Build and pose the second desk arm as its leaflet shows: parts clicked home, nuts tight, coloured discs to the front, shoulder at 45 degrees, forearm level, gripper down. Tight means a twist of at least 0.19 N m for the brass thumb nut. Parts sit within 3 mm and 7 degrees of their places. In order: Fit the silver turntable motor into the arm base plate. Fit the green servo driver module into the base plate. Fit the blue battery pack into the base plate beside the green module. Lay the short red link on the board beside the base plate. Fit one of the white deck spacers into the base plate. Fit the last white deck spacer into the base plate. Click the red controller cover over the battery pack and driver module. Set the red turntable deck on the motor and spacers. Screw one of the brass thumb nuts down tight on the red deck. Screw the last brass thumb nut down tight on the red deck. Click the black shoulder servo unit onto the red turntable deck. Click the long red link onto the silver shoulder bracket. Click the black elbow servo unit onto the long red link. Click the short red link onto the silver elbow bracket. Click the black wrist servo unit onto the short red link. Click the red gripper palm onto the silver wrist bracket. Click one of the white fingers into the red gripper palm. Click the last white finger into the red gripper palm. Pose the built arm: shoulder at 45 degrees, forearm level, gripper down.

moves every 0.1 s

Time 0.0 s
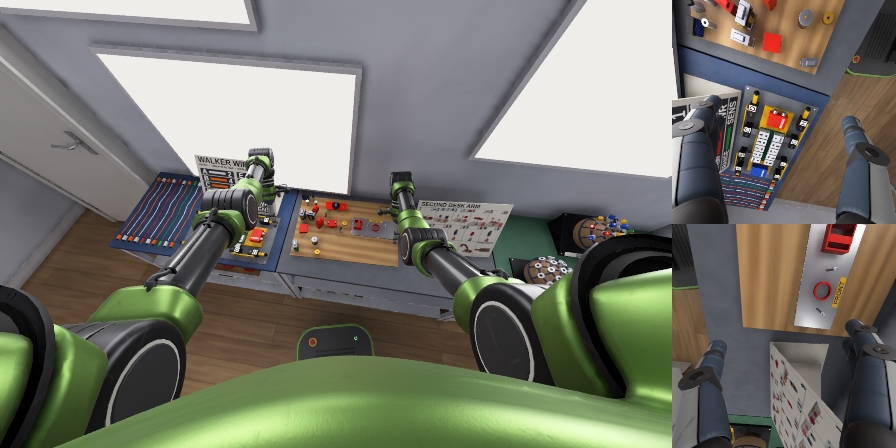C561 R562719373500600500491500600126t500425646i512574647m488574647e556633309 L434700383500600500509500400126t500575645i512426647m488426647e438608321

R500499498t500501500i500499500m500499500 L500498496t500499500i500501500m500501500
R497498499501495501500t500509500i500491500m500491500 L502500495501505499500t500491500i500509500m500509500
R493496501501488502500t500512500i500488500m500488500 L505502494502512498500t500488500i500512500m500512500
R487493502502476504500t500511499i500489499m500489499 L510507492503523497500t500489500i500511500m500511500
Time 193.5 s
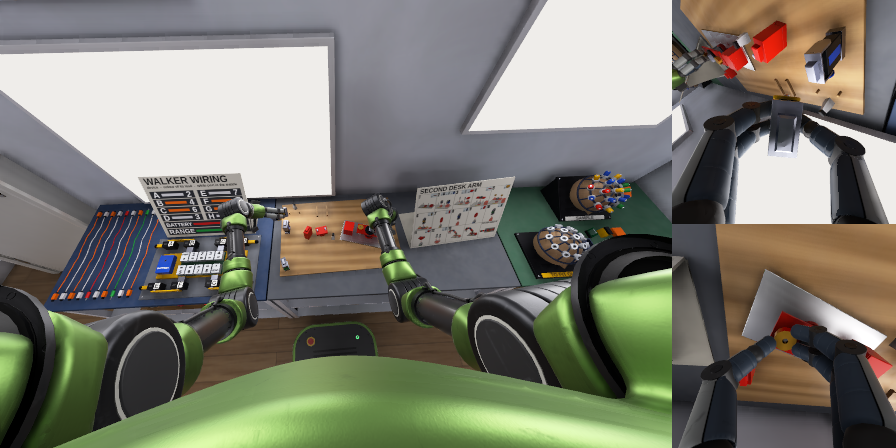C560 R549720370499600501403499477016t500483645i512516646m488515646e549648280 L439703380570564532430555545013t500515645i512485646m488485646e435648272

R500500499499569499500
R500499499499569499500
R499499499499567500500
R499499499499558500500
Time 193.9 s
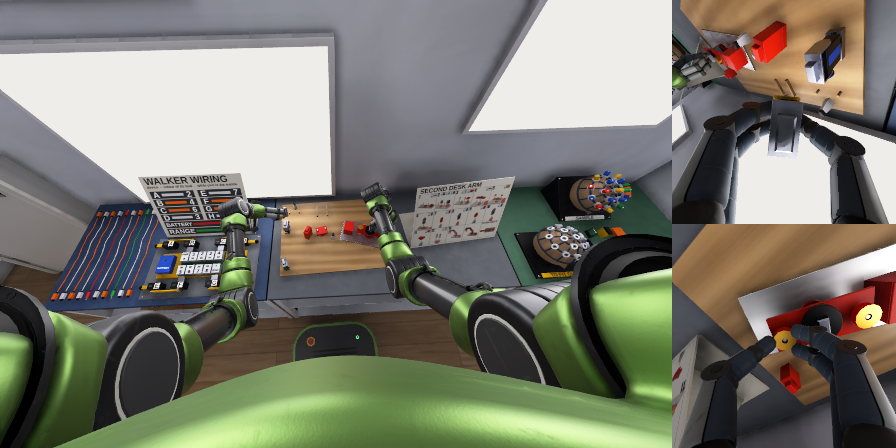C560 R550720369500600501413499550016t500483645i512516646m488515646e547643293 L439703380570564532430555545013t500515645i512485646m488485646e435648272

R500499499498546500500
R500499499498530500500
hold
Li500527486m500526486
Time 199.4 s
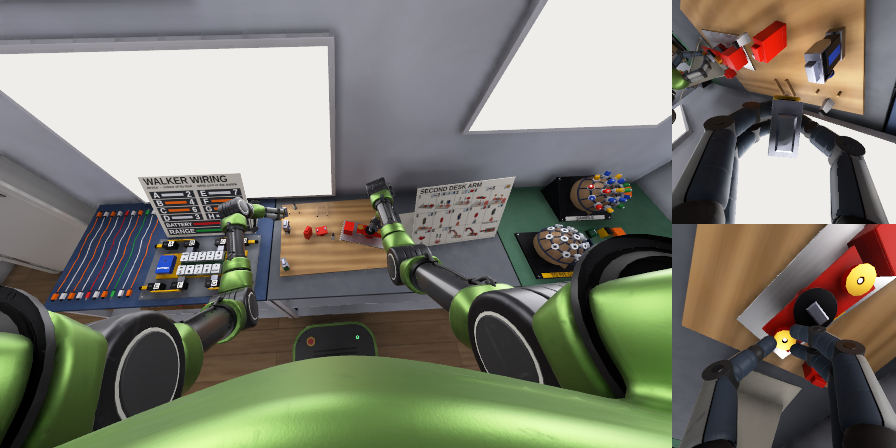C561 R549720369500600500436500576014t500483645i512515646m488514646e548639300 L439703380570564532430555545013t500515645i512485646m488485646e435648272

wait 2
R499499499t500507498i500496499m500496499
R499498499500498500500t500501500i500499500m500499500
R500498499500489500500t500498500i500501500m500501500
R500498499500477500500t500497500i500503500m500503500
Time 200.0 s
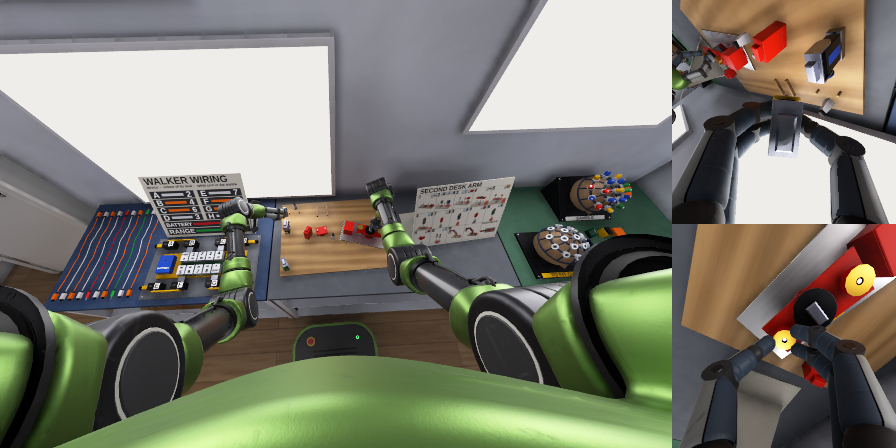C561 R549720369500600500434500575017t500481646i512516646m488515647e548639300 L439703380570564532430555545013t500515645i512485646m488485646e435648272

R500499499501460501500t500497500i500504500m500504500
R500499499501447500500t500495500i500506500m500508500
R500499499501438500500t500495499
R501499499501434499500t500497500
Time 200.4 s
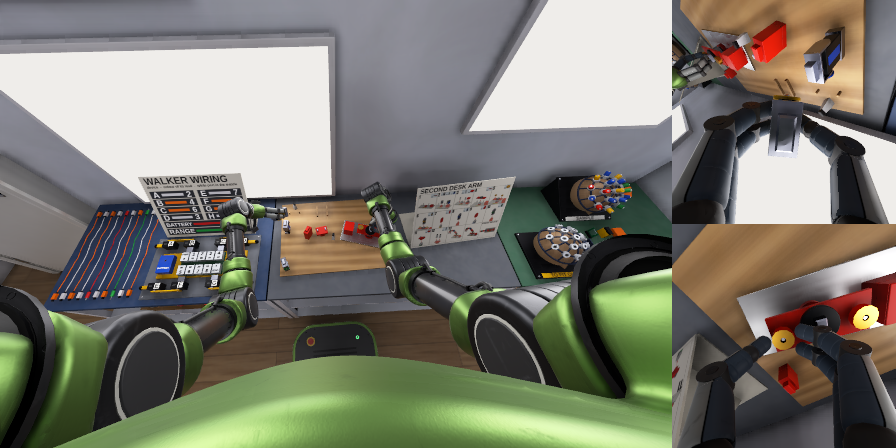C561 R549720369499600500405499533028t500476645i512521646m488521647e547644292 L439703380570564532430555545013t500515645i512485646m488485646e435648272

R501499499501432499500t500499500
R501499499501431499500t500501500
R501499499501431499500i500501500
R501499499501432499500
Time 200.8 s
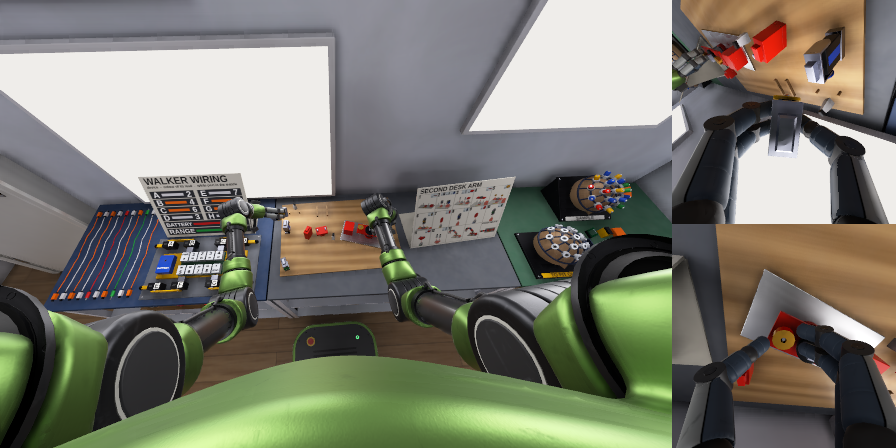C561 R549720369499600499409498458030t500476645i512522646m488523647e549649279 L439703380570564532430555545013t500515645i512485646m488485646e435648272

R501499499502432499500
R501498500502434500500
R501498501502442500500
R501498501503454500500
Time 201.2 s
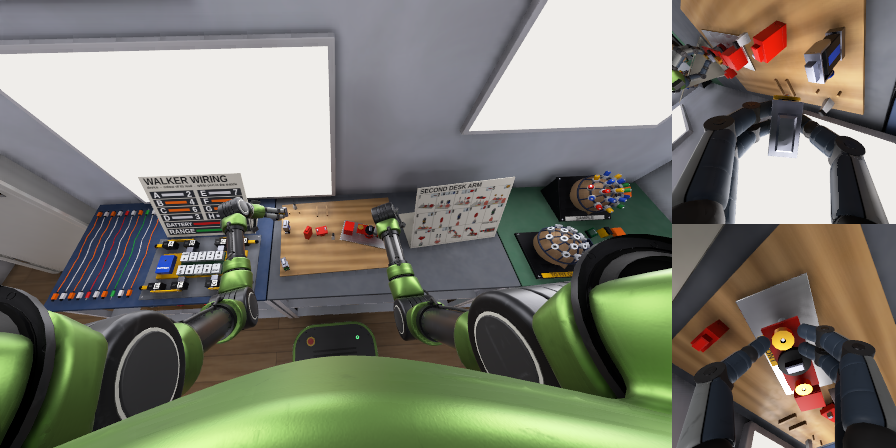C560 R549720369500600498460498408030t500476645i512523646m488523647e552651269 L439703380570564532430555545013t500515645i512485646m488485646e435648272

R501500501502471500500
R501501500
hold
hold
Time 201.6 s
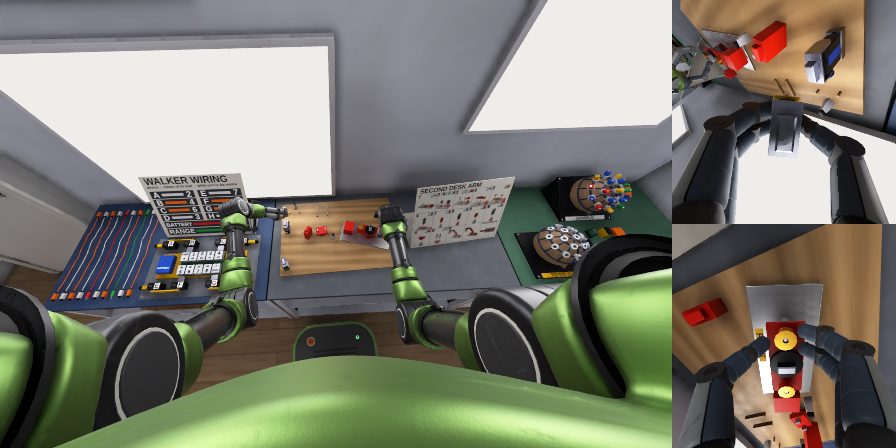C561 R549720370500600500485500401030t500476645i512523646m488523647e553652267 L439703380570564532430555545013t500515645i512485646m488485646e435648272

hold
hold
Rt500504500i500497500m500495500
R500500499500499500500i500496500
Rt500504500m500495500
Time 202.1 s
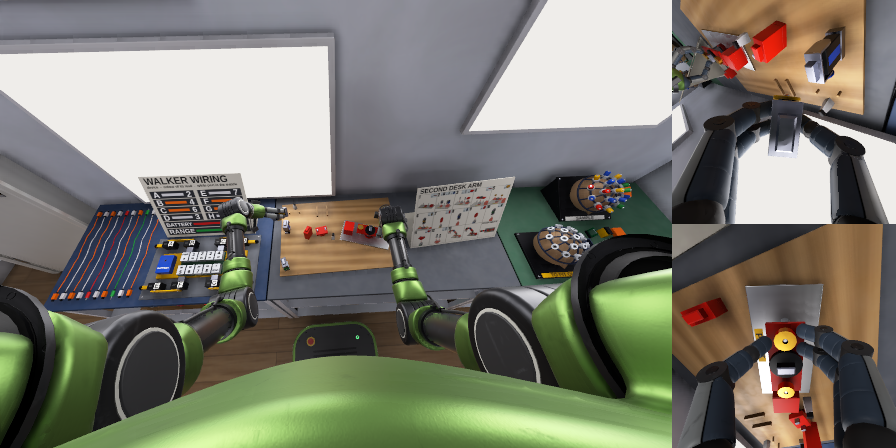C561 R549721370500600500485500401025t500479645i512521646m488520647e553652267 L439703380570564532430555545013t500515645i512485646m488485646e435648272

Rt500504500i500496500m500495500
R500499499t500504500i500496500m500495500
R500499499501502500500t500504500i500496500m500495500
R500499499501511500500t500499500i500496500m500500499
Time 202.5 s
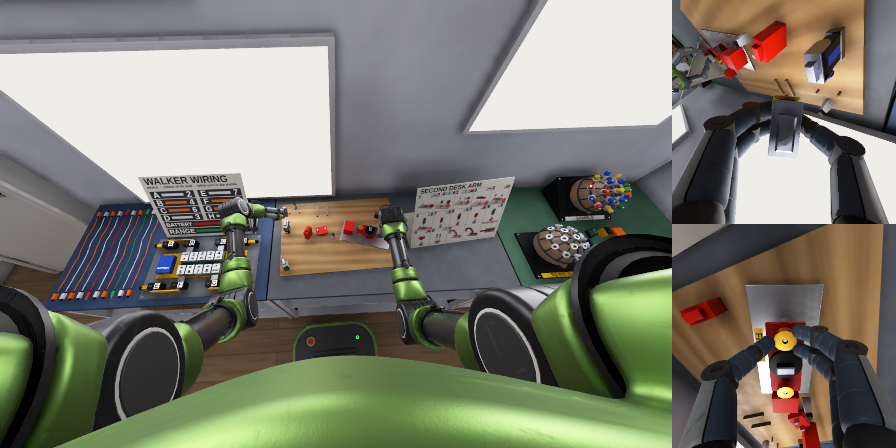C561 R549721370500600500485500401018t500482646i512517646m488516647e553652267 L439703380570564532430555545013t500515645i512485646m488485646e435648272

R500499499500523500500t500502499i500499500m500497499
R501500498500539501500t500508497i500496498m500493497
R500500499500553501500t500511496i500495498m500492497
R501499499500562500500t500511496
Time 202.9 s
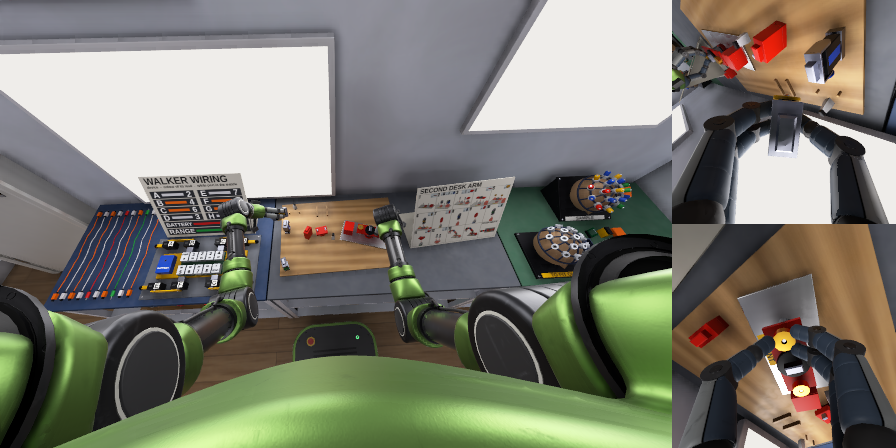C561 R549721369499600500452499412016t500482645i512515646m488514646e551651269 L439703380570564532430555545013t500515645i512485646m488485646e435648272

R500499499500567499500t500512496i500495498m500493498
R500499499500569499500t500513496i500494498m500492498
R500499499500569499500t500513495i500493498m500491497
R500499499499569499500
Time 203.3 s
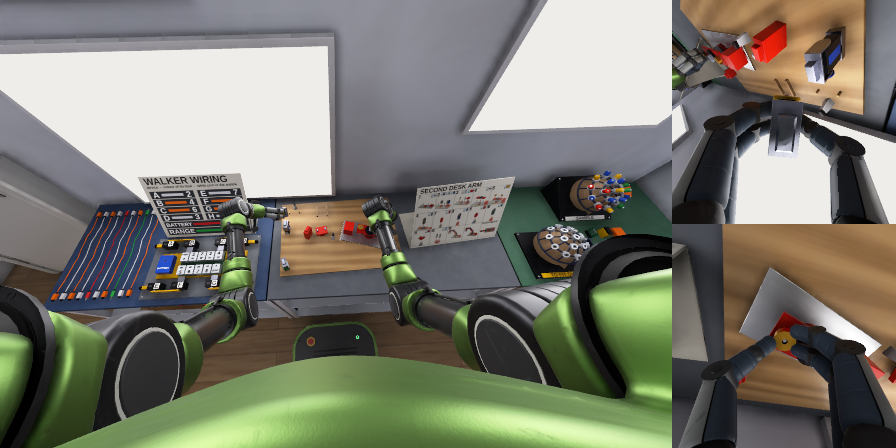C561 R549721369498600501405499469015t500483645i512515646m488514646e549649280 L439703380570564532430555545013t500515645i512485646m488485646e435648272

R500499499499569499500
R500499499499569500500
R500499499499567500500
R500499499498558500500
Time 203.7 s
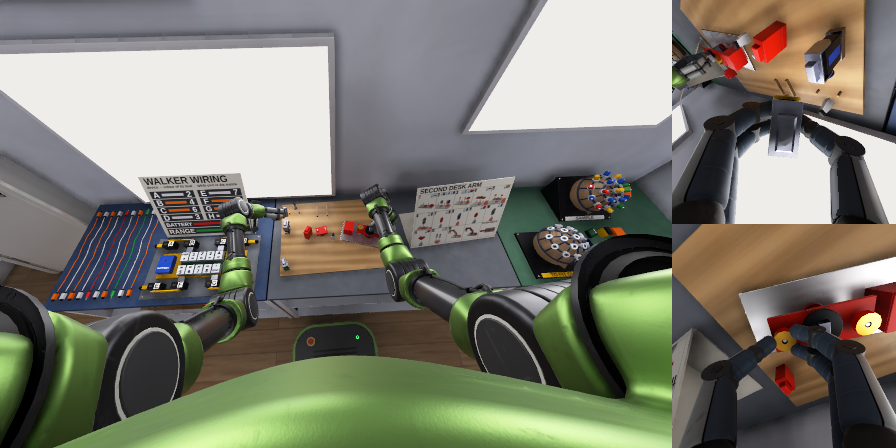C560 R549721369499600502410499543015t500483645i512515646m488514646e547643293 L439703380570564532430555545013t500515645i512485646m488485646e435648272

R500499499498546500500
R500499499498529500500
hold
R500499499
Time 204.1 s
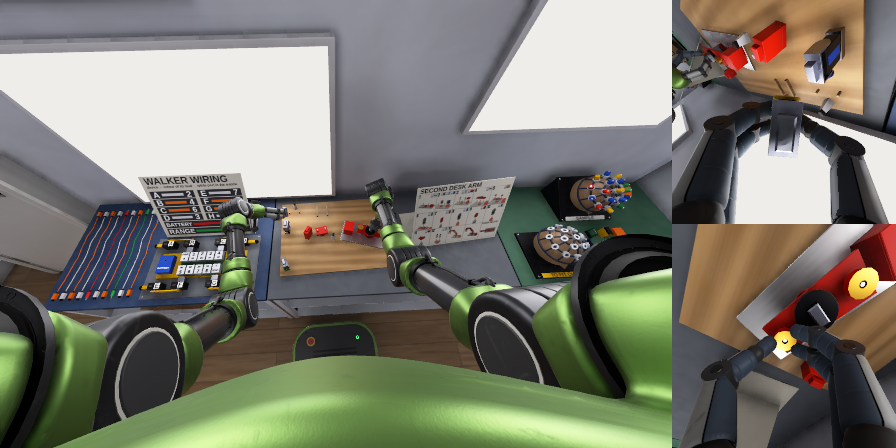C561 R550721369500600500434500575015t500483645i512515646m488514646e548639300 L439703380570564532430555545013t500515645i512485646m488485646e435648272

R500499499500502501500
Rt500510497i500494498m500492498
Rt500508497i500495498m500494498
Rt500504499i500497499m500497499
R500498499t500501500i500499500m500499500
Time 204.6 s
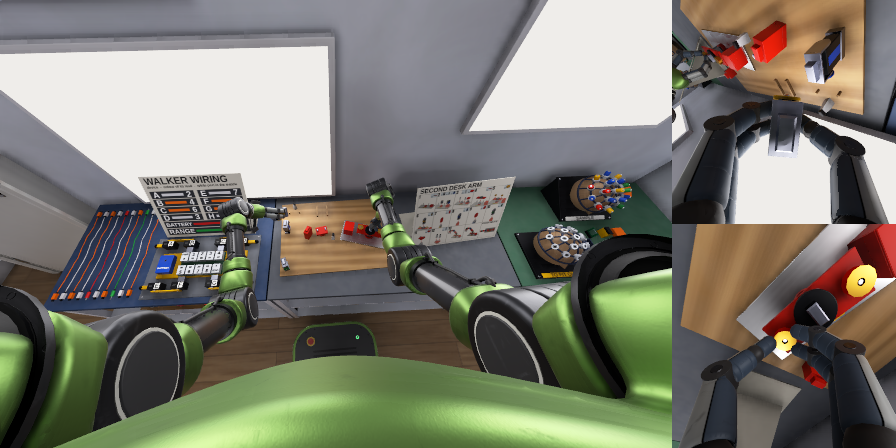C561 R549721369500600500435500576015t500483645i512515646m488515647e548639300 L439703380570564532430555545013t500515645i512485646m488485646e435648272

R500497499500495500500t500499500i500501500m500501500
R500497499500485500500t500498500i500503500m500503500
R500498499500469500500t500497499i500504499m500504499
R500499499501453500500t500495500i500505500m500506500
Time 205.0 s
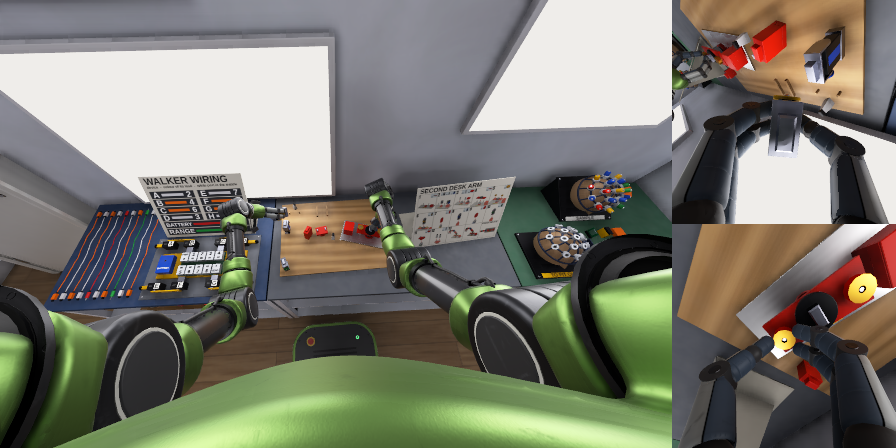C561 R549720369499600500425499566020t500480645i512518646m488517647e547640298 L439703380570564532430555545013t500515645i512485646m488485646e435648272

R501499499501442500500m500505500
R501499499501435499500i500503500m500504500
R501499499501433499500i500502500
R501499499501432499500
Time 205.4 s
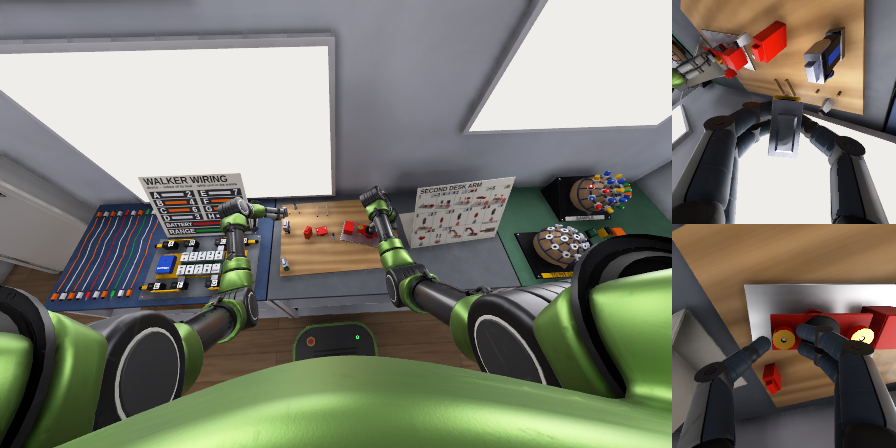C561 R549720369499600500400498504029t500476645i512522646m488523647e548646287 L439703380570564532430555545013t500515645i512485646m488485646e435648272

R500499499501432499500
R501499499501431499500
R501499499501431499500
R501499499502432499500
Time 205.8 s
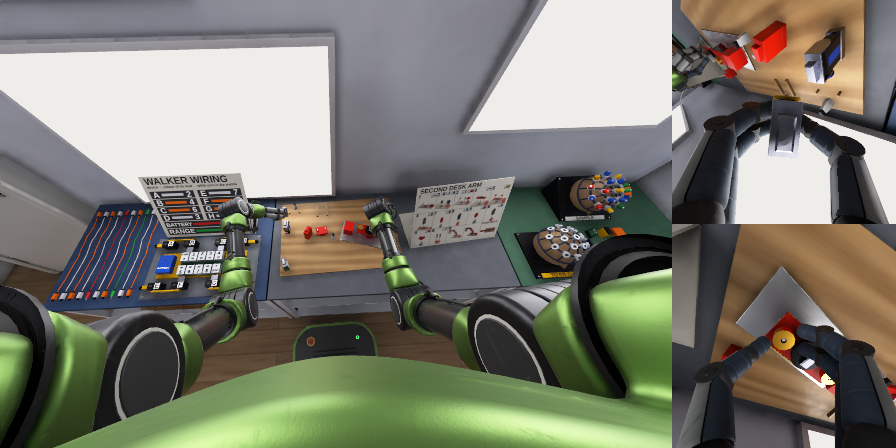C561 R549720369499600498425498434029t500476645i512523646m488523647e550650274 L439703380570564532430555545013t500515645i512485646m488485646e435648272

R501499500502438500500
R501499500503448500500
R501499501502463500500
R501500501502479500500
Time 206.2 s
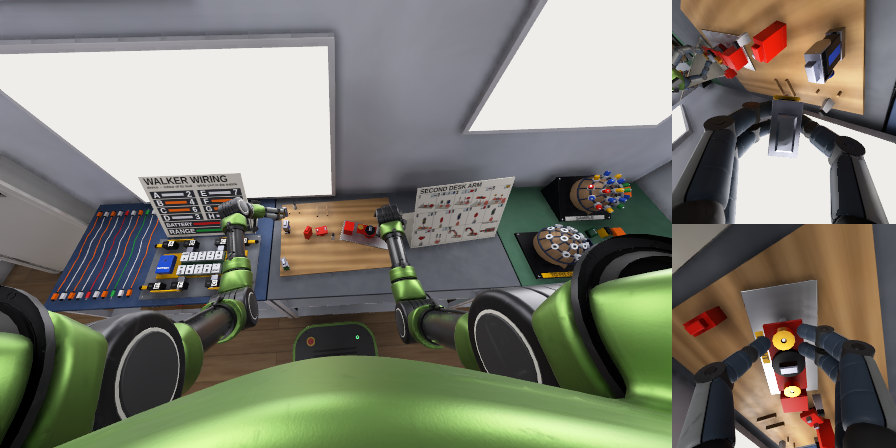C560 R549720370500600499477499403029t500476645i512523646m488523647e552652267 L439703380570564532430555545013t500515645i512485646m488485646e435648272

R500501500
hold
R500500498500499501500
hold
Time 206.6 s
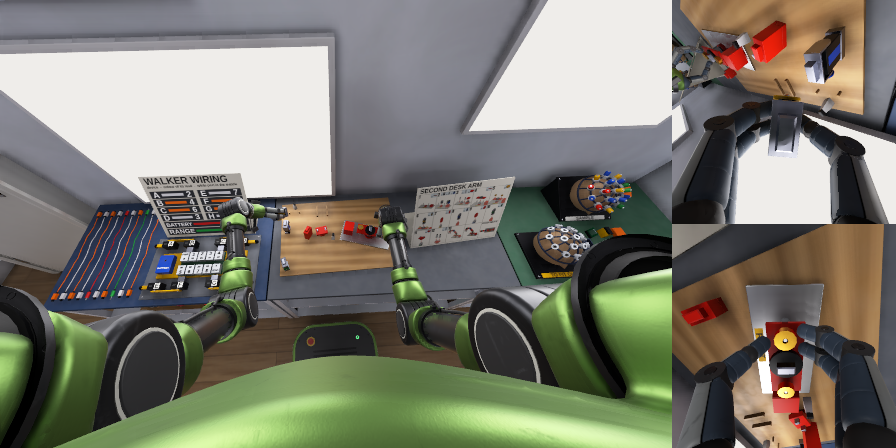C561 R549721370500600500485500401029t500476645i512523646m488523647e553652267 L439703380570564532430555545013t500515645i512485646m488485646e435648272

hold
hold
Rt500503500i500497500m500496500
R500499499500500499500t500504500i500496500m500495500
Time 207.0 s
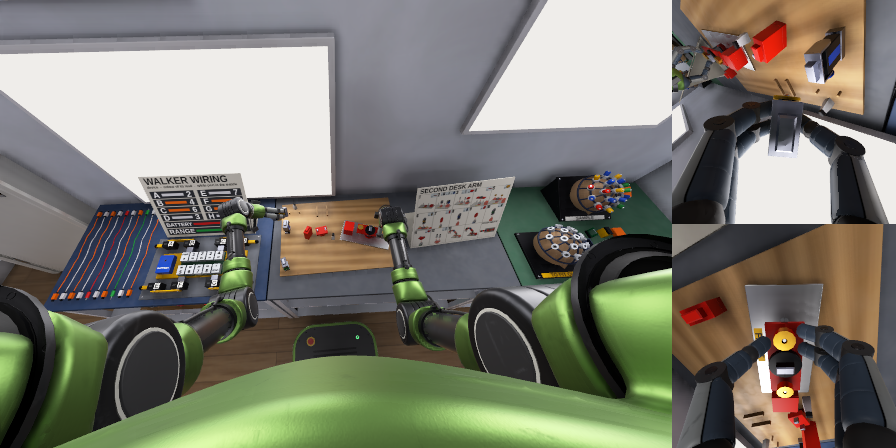C561 R549720370499600500485500401027t500478645i512521646m488521647e553652266 L439703380570564532430555545013t500515645i512485646m488485646e435648272

Rt500504500
Rt500504500i500496500m500495500
Rt500504500i500496500m500495500
R500499499500502500500t500499500m500495500
